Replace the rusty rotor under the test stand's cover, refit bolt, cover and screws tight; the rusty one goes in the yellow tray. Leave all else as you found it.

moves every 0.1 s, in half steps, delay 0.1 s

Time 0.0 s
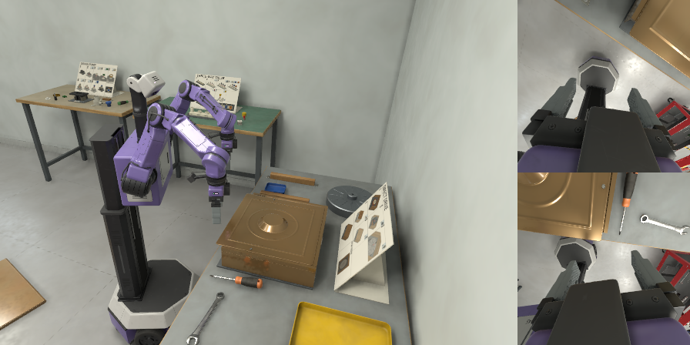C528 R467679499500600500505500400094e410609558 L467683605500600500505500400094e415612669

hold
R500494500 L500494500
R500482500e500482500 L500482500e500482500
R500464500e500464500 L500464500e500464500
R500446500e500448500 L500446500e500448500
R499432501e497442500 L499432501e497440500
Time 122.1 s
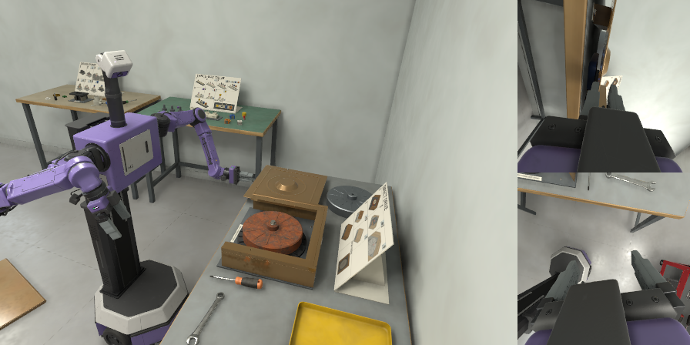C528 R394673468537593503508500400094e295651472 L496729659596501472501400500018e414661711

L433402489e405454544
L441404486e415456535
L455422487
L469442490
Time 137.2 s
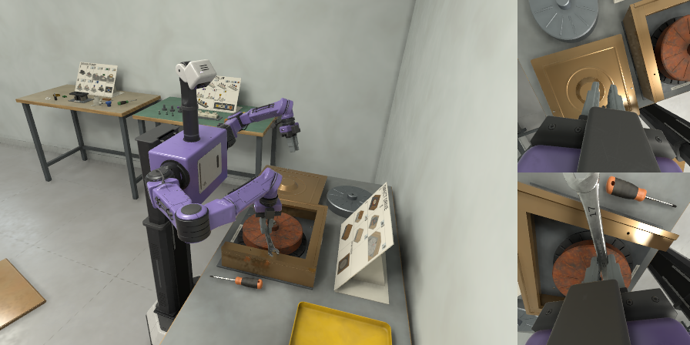C528 R514700506499600500402499480016e460643442 L549672627526593474429500430018e474657688

R589518609500464497500e597496603
R578524594500464497500e578520588
R561528572501468499500
R543526550503474497500
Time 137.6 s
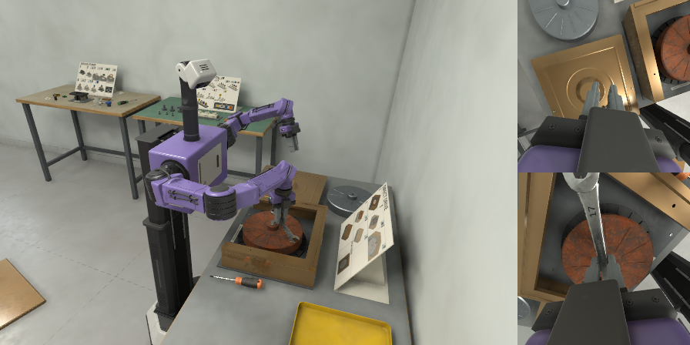C528 R529703525499600499409498459016e479641462 L549672627526593473429500430018e474657688

R526518528503482497500
hold
hold
hold
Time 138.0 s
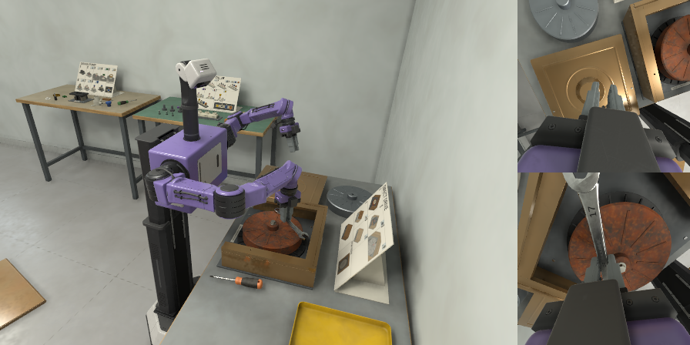C528 R533706530500600500413500451016e482643465 L549672627526593473429500430018e474657688

hold
R496500496500504500500
R491502490499508499500
R484504482499514499500
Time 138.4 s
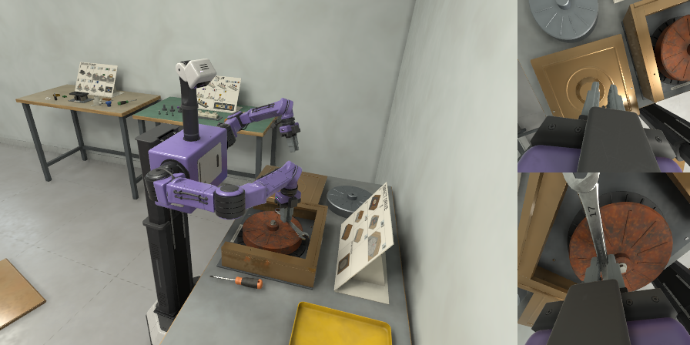C528 R533706530500600500412500452016e481643464 L549672627526593473429500430018e474657688

R476506473500520500500
R469510466500526500500e475498464
R463512460499530501500e471500459
R465514462499530501500e472498463
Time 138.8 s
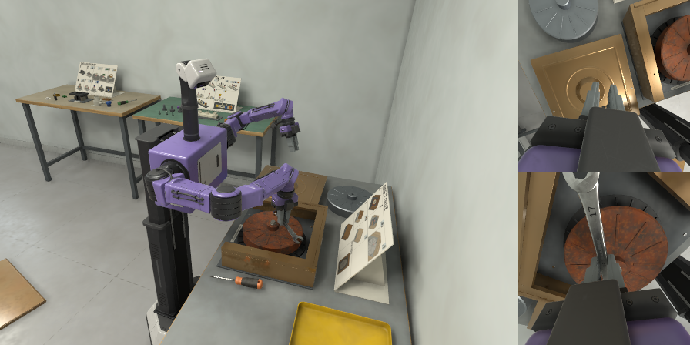C528 R530708526500600500408500461016e479642461 L549672627526593473429500430018e474657688

R469514466499526501500
R478514476500520500500
R485514484
R492512491
